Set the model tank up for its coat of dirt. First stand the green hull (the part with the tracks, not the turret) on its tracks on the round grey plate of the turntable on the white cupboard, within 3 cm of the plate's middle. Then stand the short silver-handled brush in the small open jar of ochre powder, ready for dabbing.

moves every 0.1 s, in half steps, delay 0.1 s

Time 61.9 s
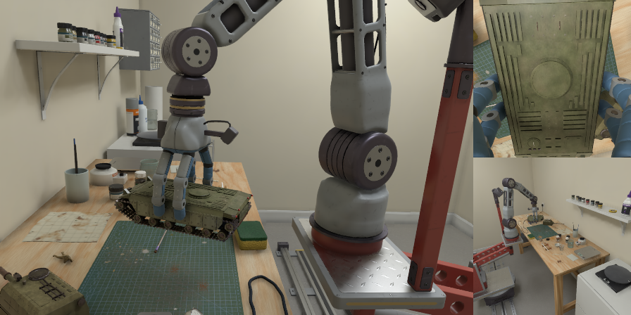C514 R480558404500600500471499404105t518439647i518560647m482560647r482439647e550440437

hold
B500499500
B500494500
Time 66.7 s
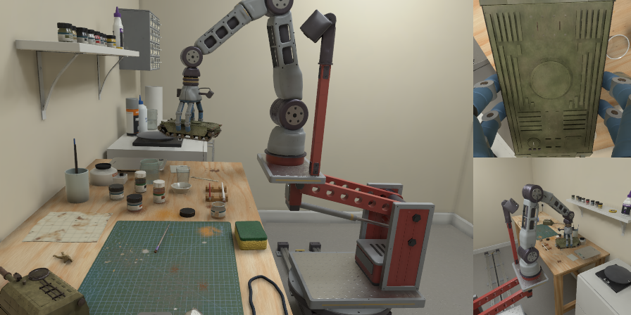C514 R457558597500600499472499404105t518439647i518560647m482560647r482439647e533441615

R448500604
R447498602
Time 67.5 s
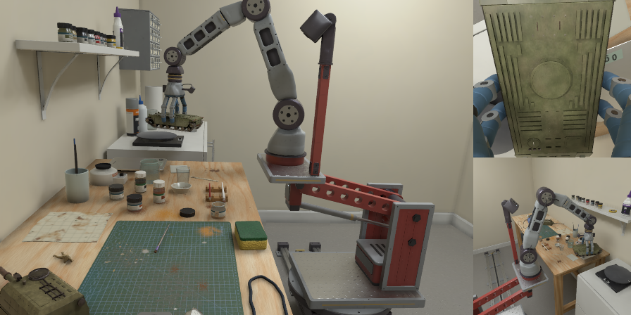C514 R434558642500600499472499404105t518439647i518560647m482560647r482439647e513447629

R449500601
R449500601
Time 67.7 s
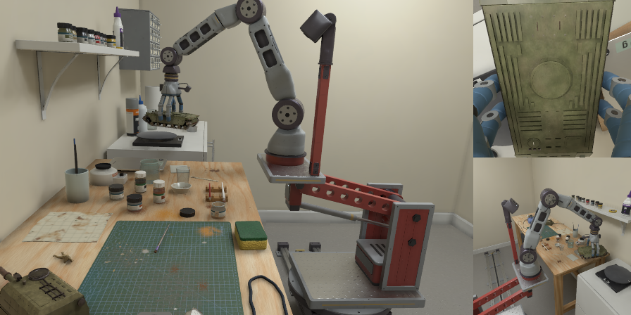C514 R430558650500600500472500404105t518439647i518560647m482560647r482439647e511449631

R449498601
R447498602
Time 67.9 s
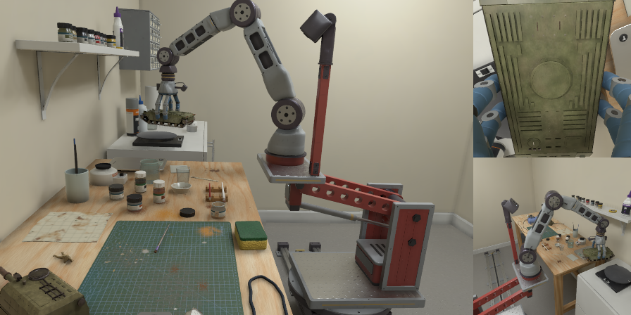C514 R425558661500600500472500404105t518439647i518560647m482560647r482439647e505452636

R449498601
R450502599
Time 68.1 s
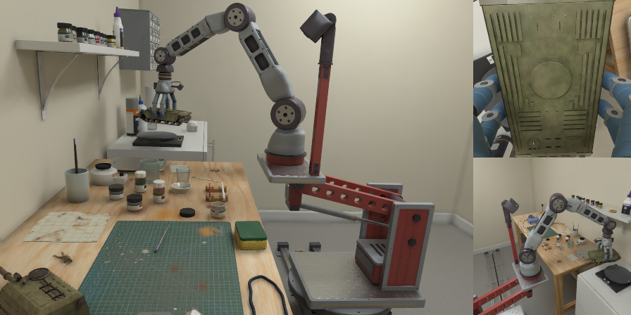C514 R419558672500600500472500404105t518439647i518560647m482560647r482439647e500456641

R455508591
R460518580
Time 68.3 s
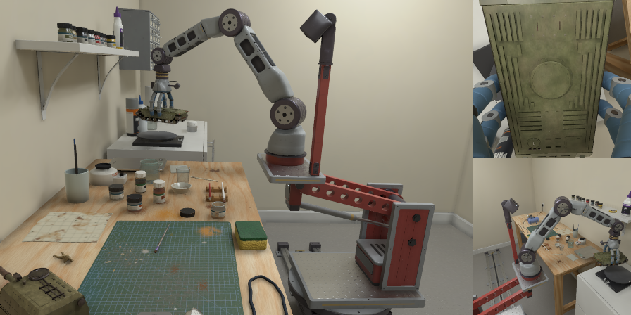C514 R413558685500600500472500404105t518439647i518560647m482560647r482439647e493464650

R470534558
R482548538
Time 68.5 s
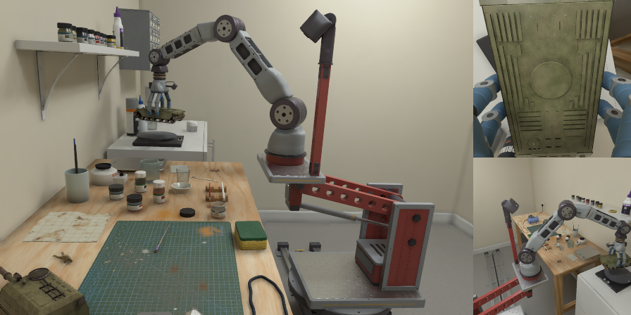C514 R410560691500600500472500404105t518439647i518560647m482560647r482439647e490466652

R490552517
R495546505
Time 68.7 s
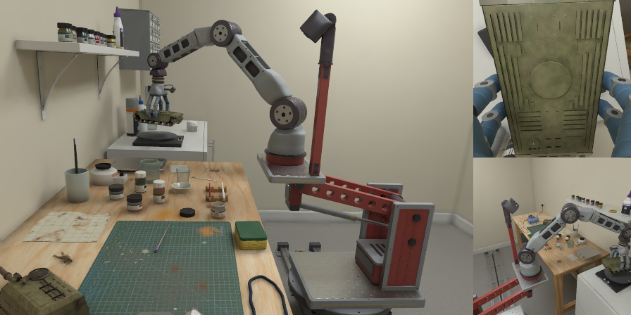C514 R407565695500600500472500404105t518439647i518560647m482560647r482439647e487470655

R500534500
R502520499
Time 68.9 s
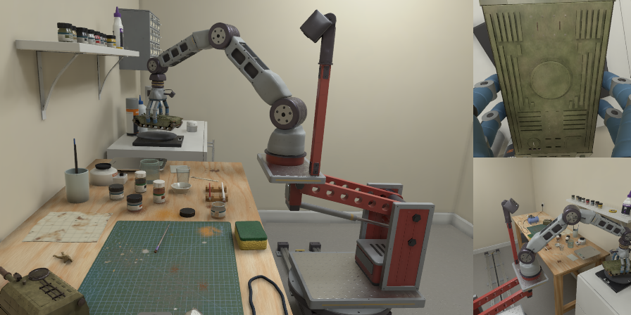C514 R407570696500600500472500404105t518439647i518560647m482560647r482439647e486473656

hold
hold
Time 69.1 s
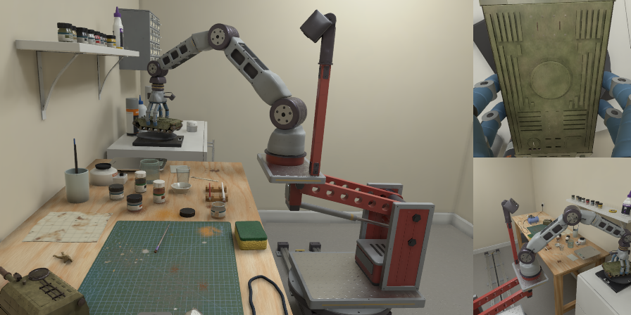C514 R407572696500600500472500404105t518439647i518560647m482560647r482439647e485473656

R500498500
hold
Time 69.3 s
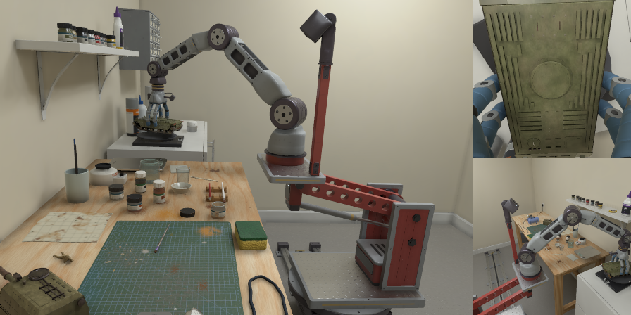C514 R407573696500600500472500404105t518439647i518560647m482560647r482439647e485473656

R500500500
R500504500
R500508500
R500508500
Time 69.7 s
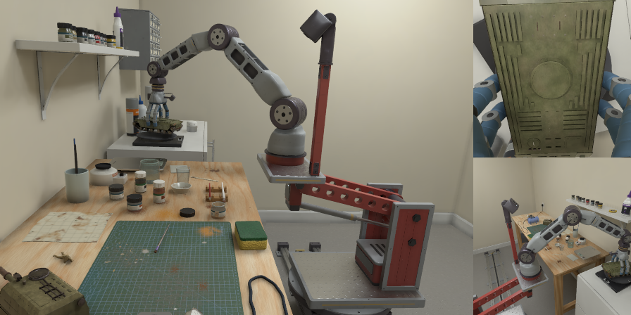C514 R407573696500600500472500404105t518439647i518560647m482560647r482439647e485473657

R500508500
R500510500
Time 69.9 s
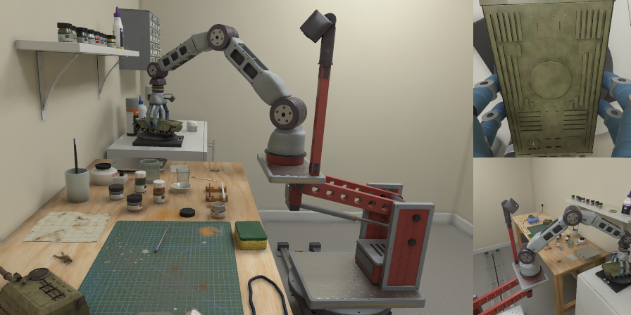C514 R407574696500600500472500404105t518439647i518560647m482560647r482439647e485474657

R500510500
R500508500
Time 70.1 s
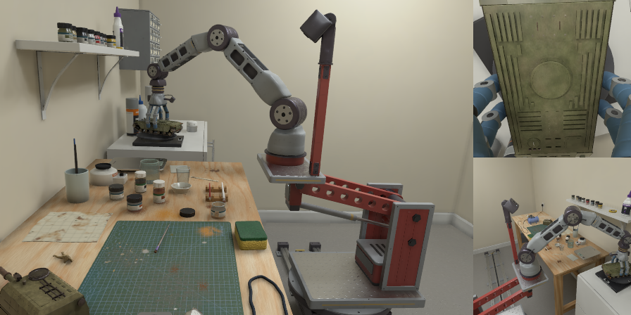C514 R407576696500600500472500404105t518439647i518560647m482560647r482439647e484474657

R500508500
R500510500
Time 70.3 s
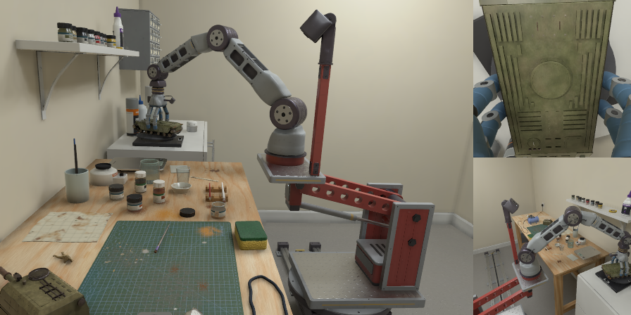C514 R407577696500600500472500404105t518439647i518560647m482560647r482439647e484475657

R500510500
R500510500
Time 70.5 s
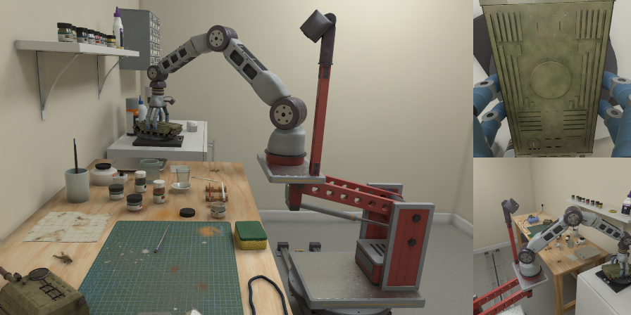C514 R407577696500600500472500404105t518439647i518560647m482560647r482439647e484475657

R500510500
R500498500
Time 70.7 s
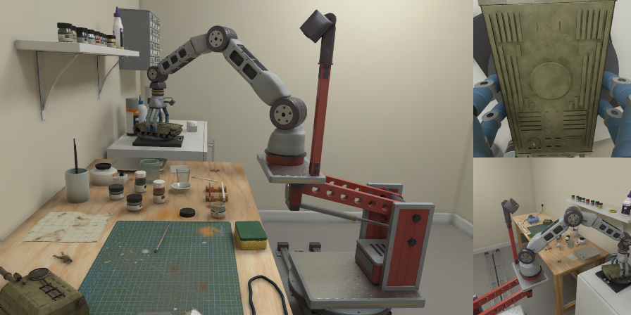C514 R407578696500600500472500404105t518439647i518560647m482560647r482439647e483475657

hold
hold
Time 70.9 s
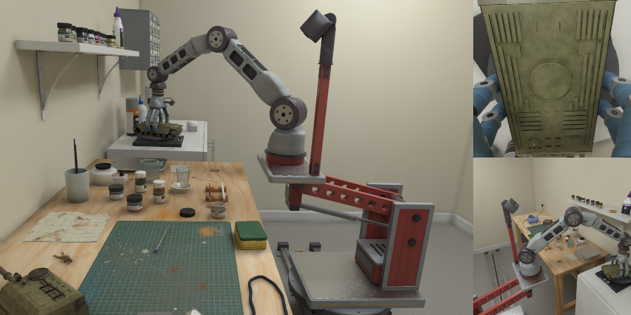C514 R407578696500600500472500404105t518439647i518560647m482560647r482439647e483475658

hold
hold
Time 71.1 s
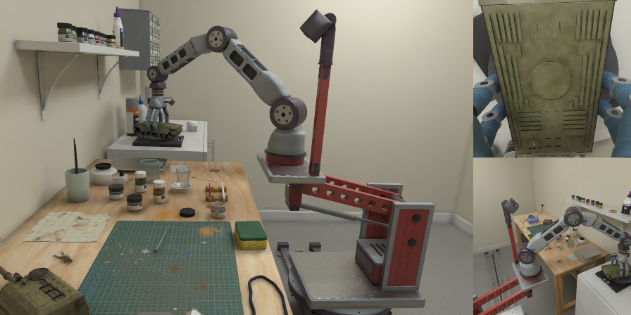C514 R407578696500600500472500404105t518439647i518560647m482560647r482439647e483475657

hold
R500502500t500517501i500474501m500474501
Rt500515502i500476502m500475502r500525502
Rt500507502i500487503m500487503r500514503
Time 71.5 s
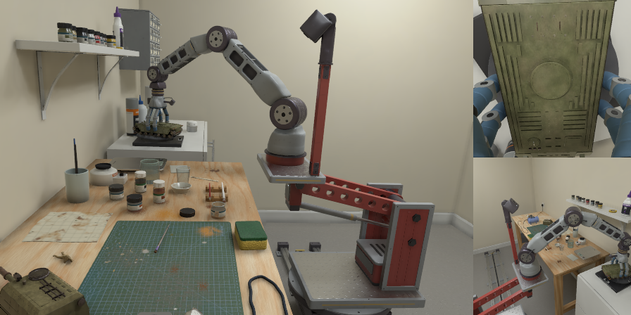C514 R407578696500600500472500404105t518439647i518560647m482560647r482439647e483475657

Rt500498502i500502503m500501503r500499503
Rt500490500i500507501m500507501r500493501
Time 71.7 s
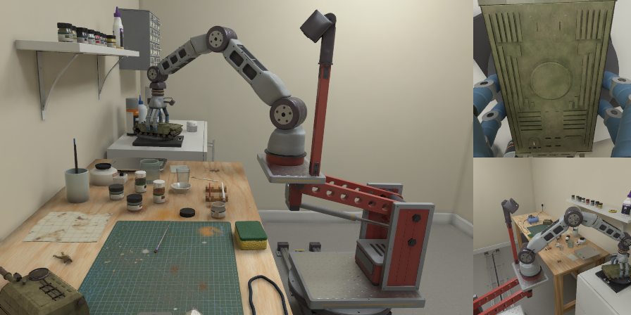C514 R407578696500600500472500404107t518437648i518561648m482561648r482438648e483475657

Rt500490499i500513498m500512498r500492499
Rt500494499m500511498r500490498
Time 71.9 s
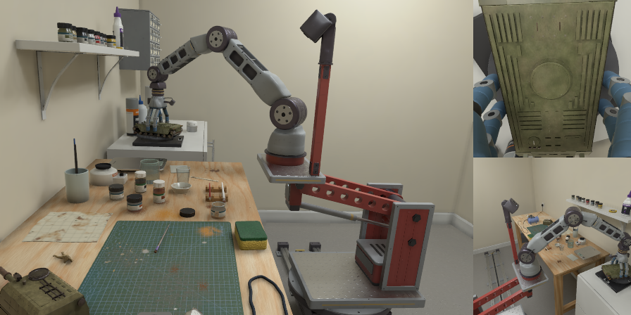C514 R407578696500600500472500404116t518432648i518564649m482564649r482435649e483475657

Rt500496499m500508498
hold
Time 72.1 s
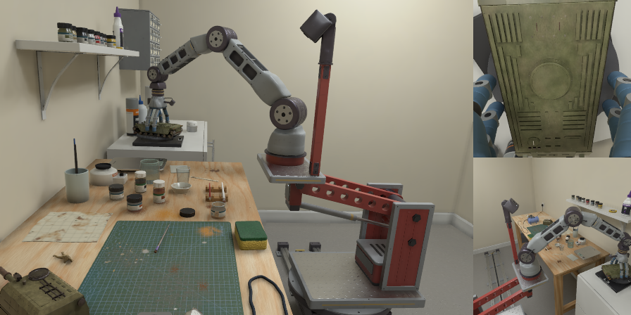C514 R407578696500600500472500404126t518428647i518572647m482572647r482429647e483475657

hold
R499492498
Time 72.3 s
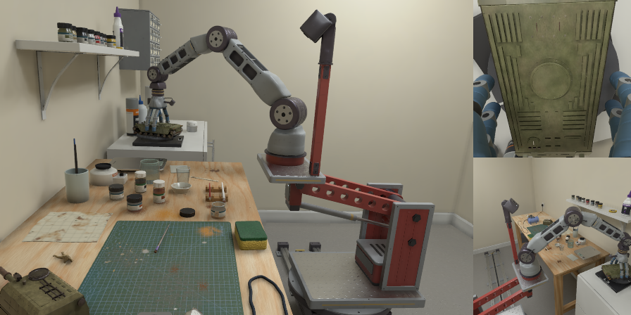C514 R407578696500600500472500404126t518426647i518573646m482574647r482426647e483475657

R499482498
R501466498
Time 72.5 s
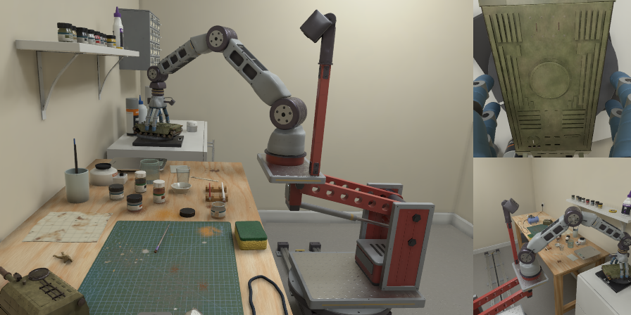C514 R407577696500600500472500404126t518426647i518573646m482574647r482426647e484475657

R502450493t500501500i500499500m500499500r500501500
R506444476t500504500i500495500m500496500r500504500
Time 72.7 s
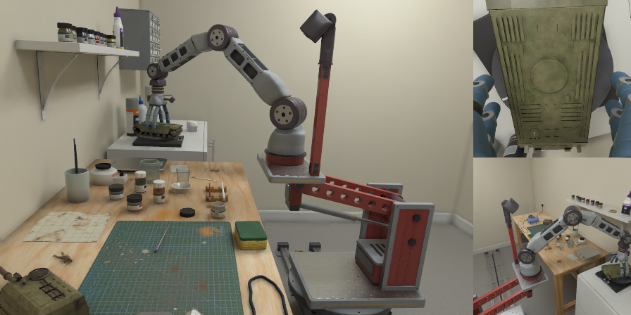C514 R407573696500600500472500404126t518426647i518573646m482574647r482426647e484474657

R509448456t500508500i500492500m500492500r500507500
R514462432499498498500t500510500i500490500m500490500r500510500
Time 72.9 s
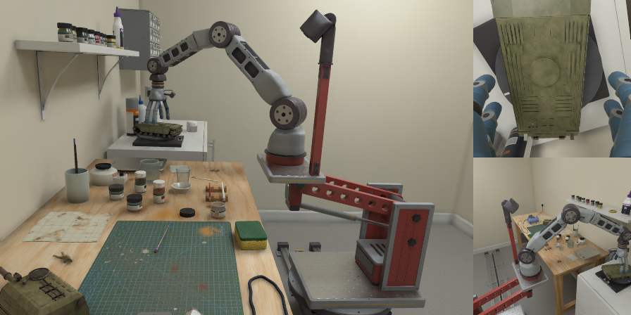C514 R408568692499600500472500404125t518429647i518570647m482571647r482429647e487471655

R519478410499494498500t500510500i500490500m500490500r500510500
R523492396500488500500t500508500i500489500m500490500r500510500
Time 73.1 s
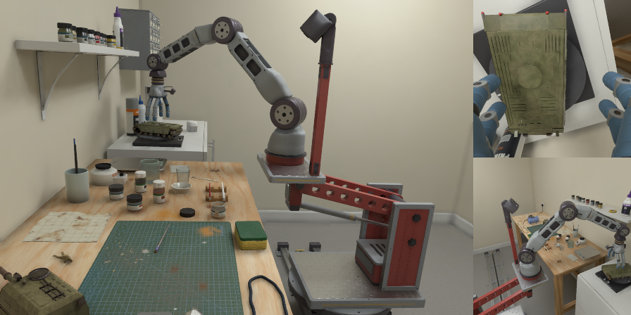C514 R409564685500600500473500404112t518436647i518564647m482564647r482435647e489467651

R524498392500484500500t500506500i500489500m500490500r500510500
R524502392500478500500t500505500i500489500m500489500r500510500
